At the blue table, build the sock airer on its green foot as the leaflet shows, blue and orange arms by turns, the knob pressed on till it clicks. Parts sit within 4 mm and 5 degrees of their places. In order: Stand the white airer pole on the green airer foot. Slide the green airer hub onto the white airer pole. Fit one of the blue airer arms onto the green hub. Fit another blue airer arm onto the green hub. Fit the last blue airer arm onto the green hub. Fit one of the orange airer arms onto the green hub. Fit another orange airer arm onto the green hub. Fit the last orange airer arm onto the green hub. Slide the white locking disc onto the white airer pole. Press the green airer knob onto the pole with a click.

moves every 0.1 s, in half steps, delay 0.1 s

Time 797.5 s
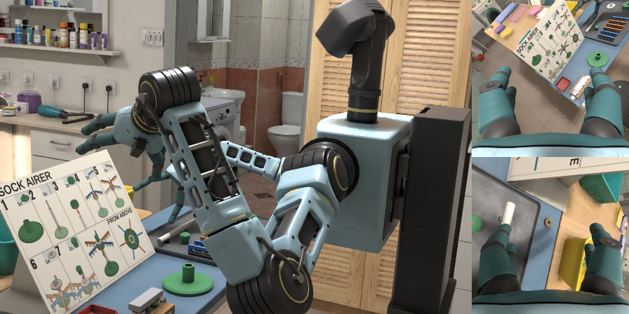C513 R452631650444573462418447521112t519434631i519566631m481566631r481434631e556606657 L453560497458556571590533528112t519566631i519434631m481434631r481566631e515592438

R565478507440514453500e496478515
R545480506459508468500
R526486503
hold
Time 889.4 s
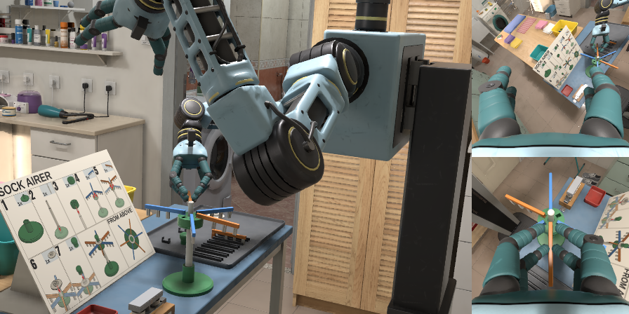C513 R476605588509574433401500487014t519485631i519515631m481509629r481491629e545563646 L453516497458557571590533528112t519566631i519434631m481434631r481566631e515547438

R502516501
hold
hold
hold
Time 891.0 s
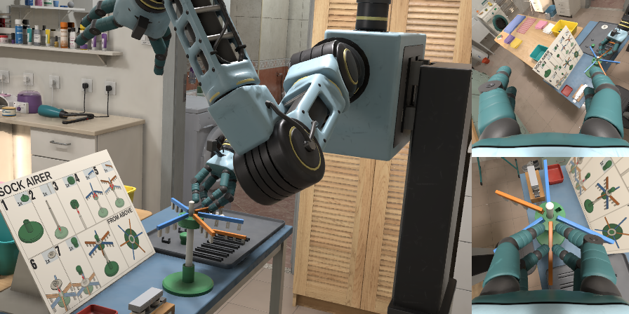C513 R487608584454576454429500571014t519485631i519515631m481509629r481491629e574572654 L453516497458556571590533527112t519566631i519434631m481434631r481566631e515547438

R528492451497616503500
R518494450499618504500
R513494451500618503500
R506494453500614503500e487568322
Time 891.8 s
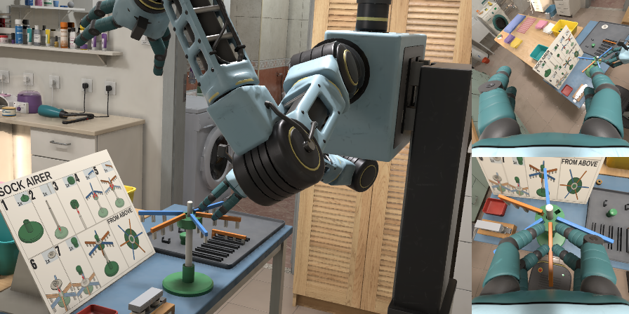C513 R489607571436574520531501595014t519485631i519515631m481509629r481491629e575592612 L453516497458557571590533528112t519566631i519434631m481434631r481566631e515547438

R499498483501536498500e496500418
hold
R504500495
hold
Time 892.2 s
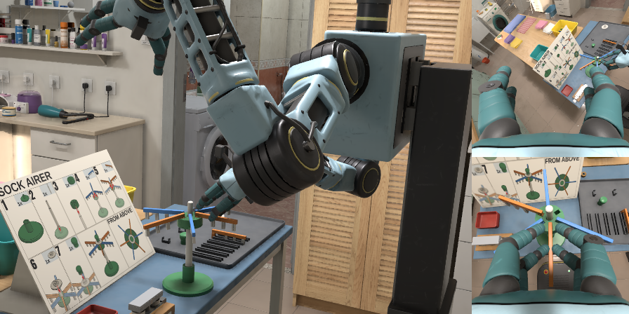C513 R489607569440574530545500589014t519485631i519515631m481509629r481491629e575592602 L453516497458557571590533528112t519566631i519434631m481434631r481566631e515547438

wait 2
Rm500491496r500509496
Rm500497499r500503499
Rt500499500i500501500m500501500r500499500
Rt500496500i500504500m500503500r500497500
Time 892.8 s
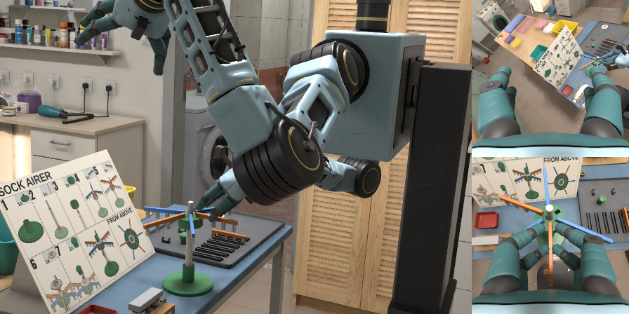C513 R489607569440574531545500589014t519485631i519515631m481510629r481490629e575592601 L453516497458556571590533528112t519566631i519434631m481434631r481566631e515547438

Rt500497500
hold
Ri500501500m500502500r500497500
Rm500504501r500496501
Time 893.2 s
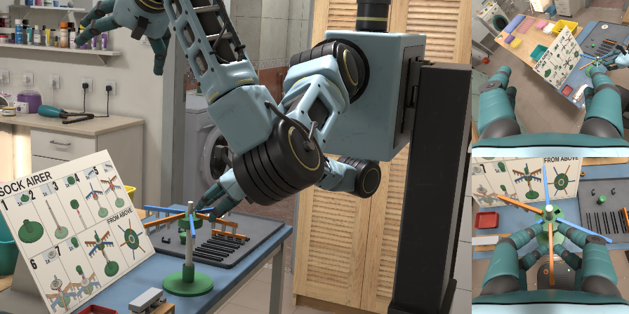C513 R489607569440574531545500589021t519482631i519519631m481513629r481488629e575592601 L453516497458556571590533528112t519566631i519434631m481434631r481566631e515547438

Rm500504502r500495502
Rm500504502
Rr500497501
hold
Rm500501500
R502496501t500501500i500499500m500499500r500501500
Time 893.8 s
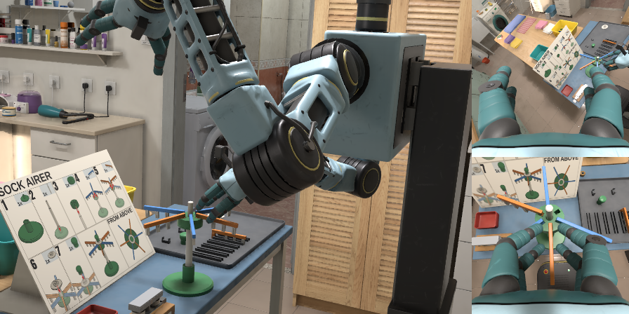C513 R489607569440574531545500589021t519482631i519519631m481517631r481482631e575592601 L453516497458556571590533528112t519566631i519434631m481434631r481566631e515547438

R502486501t500505499i500492498m500493498r500507498
R503470505t500503500i500496500m500498500r500502500e504498483
R505448525t500506498i500491497m500492497r500508497e513500482
R508436553t500501500i500499500m500501500r500499500
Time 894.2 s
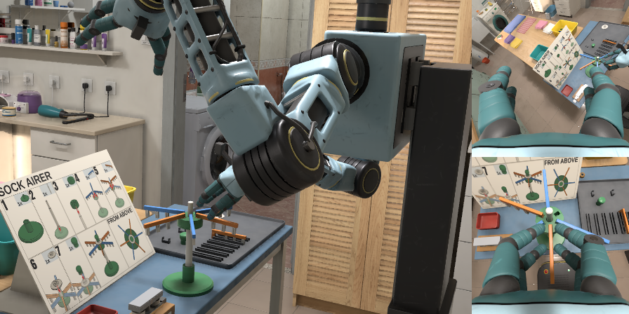C513 R488604570440574530545500589012t519486631i519513630m481513630r481486630e575591600 L453516497458556571590533528112t519566631i519434631m481434631r481566631e515547438

R512440591t500499501i500502501m500502501r500499501
R515456625500500500500t500498501r500497502
R517488645500498500500
R516518652i500501500e558500593
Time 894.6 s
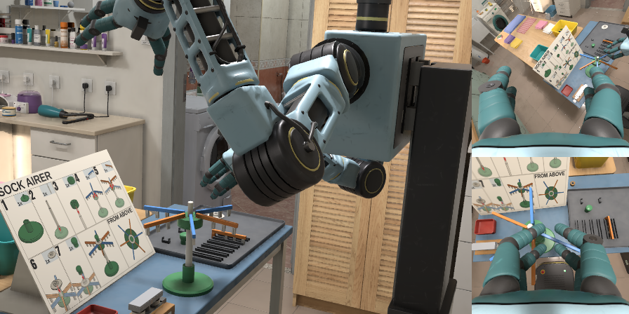C513 R490596586440575529545501589013t519485631i519515631m481515631r481485631e580592605 L453516497458556571590533528112t519566631i519434631m481434631r481566631e515547438

R517552650e573492600
R517576648e580484601
R517594645501498498500e584474596
R517602645e579468590
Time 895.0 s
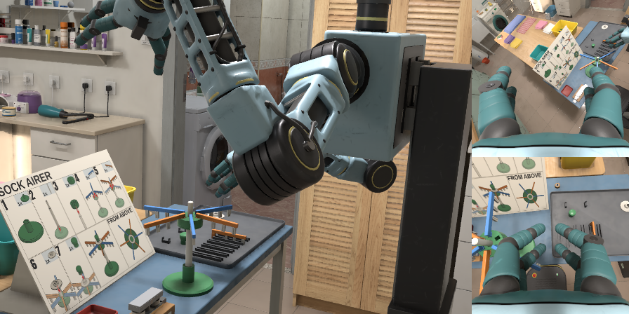C513 R492606609440575529544500590014t519485631i519515631m481515631r481485631e592591621 L453516497458556571590533527112t519566631i519434631m481434631r481566631e515547438

R517606645e571462583
R517606645500498500500e559460576
R518602638e546462567
R515596628e533466557
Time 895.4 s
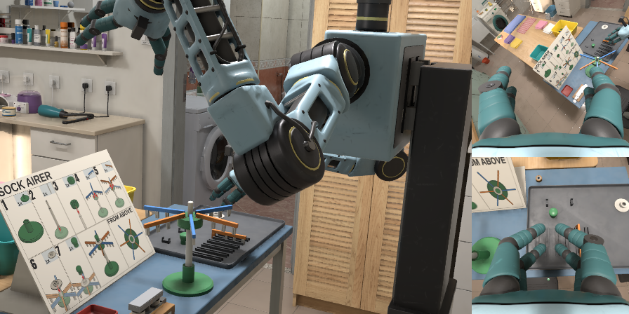C513 R494623630440575528543500591014t519485631i519515631m481515631r481485631e601585633 L453516497458556571590533528112t519566631i519434631m481434631r481566631e515547438

R514582611
R512568591
R512550567
R510534545500500500500
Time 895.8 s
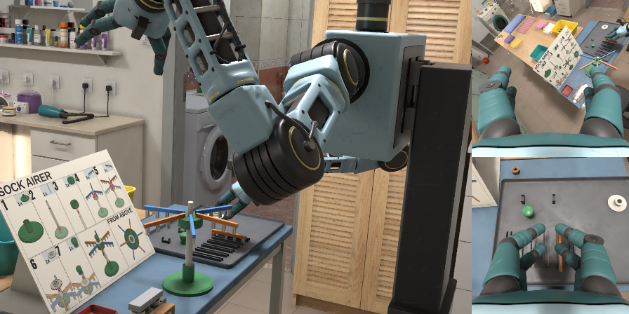C513 R496634646440575528542500591014t519485631i519515631m481515631r481485631e604581639 L453516497458556571590533528112t519566631i519434631m481434631r481566631e515547438

R506520524
hold
hold
R503500503
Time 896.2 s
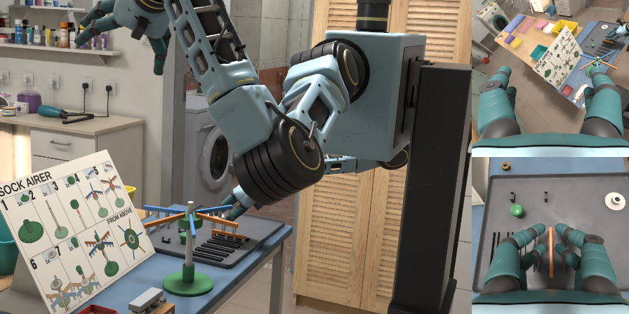C513 R496637649440575528542500591014t519485631i519515631m481515631r481485631e604581640 L453516497458557571590533528112t519566631i519434631m481434631r481566631e515547438

hold
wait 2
R503510500
R503522500500498500500
R503532500
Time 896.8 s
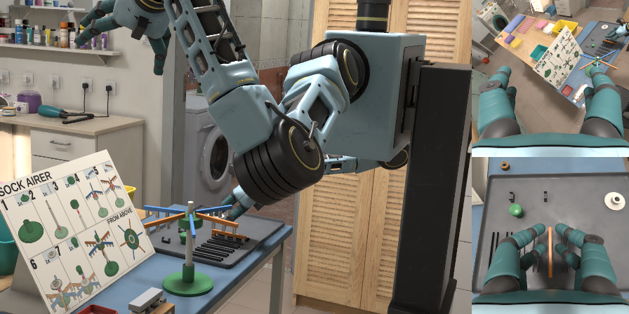C513 R496638649440575528542500591014t519485631i519515631m481515631r481485631e604581639 L453516497458557571590533528112t519566631i519434631m481434631r481566631e515547438

R502534501
R502532501
R502528501
R503522500
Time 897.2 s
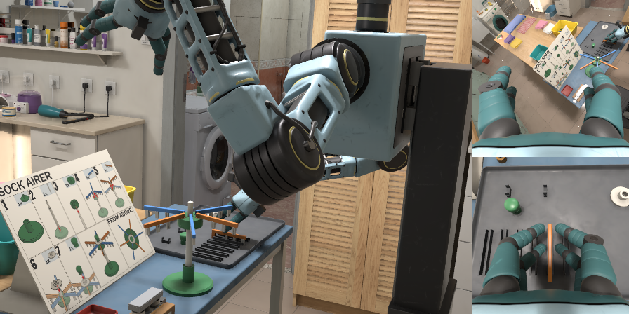C513 R496643649440575527542500591014t519485631i519515631m481515631r481485631e603582638 L453516497458557571590533528112t519566631i519434631m481434631r481566631e515547438

R503516500
hold
hold
hold
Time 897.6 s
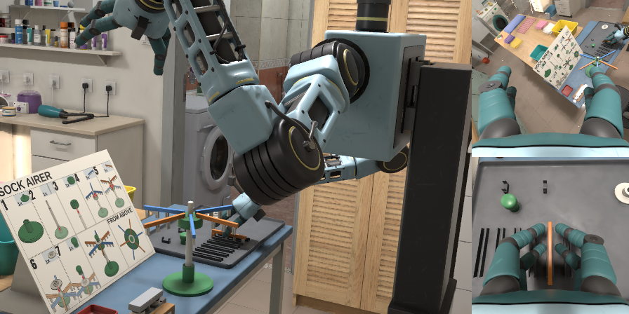C513 R496645649440575527542500591014t519485631i519515631m481515631r481485631e603582637 L453516497458557571590533528112t519566631i519434631m481434631r481566631e515547438

hold
Rm500487495r500513495
hold
Rm500488495r500513495
Rm500488494r500512494
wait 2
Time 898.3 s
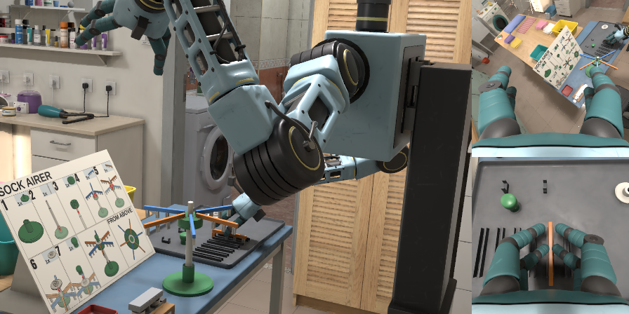C513 R496645649440575527542500591014t519485631i519515631m481509629r481491629e603582637 L453516497458557571590533528112t519566631i519434631m481434631r481566631e515547438

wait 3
R503488500
R501474498500498500500e503490515
R499448492500490500500e507478532
R492426478500474500500e508464553
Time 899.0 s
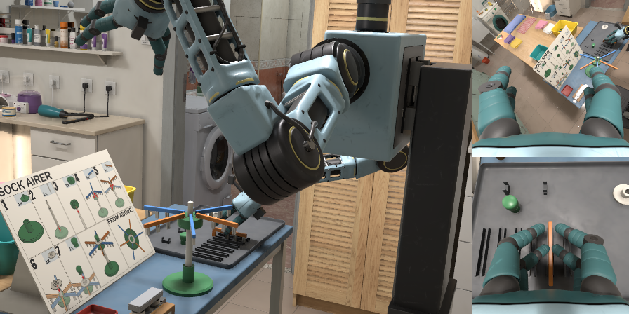C513 R496642649440575527540500591014t519485631i519515631m481509629r481491629e603581639 L453516497458556571590533528112t519566631i519434631m481434631r481566631e515547438

R484406450500444500500e500442584
R473394423500412500500
R469388401500386500500
R465386390498372499500
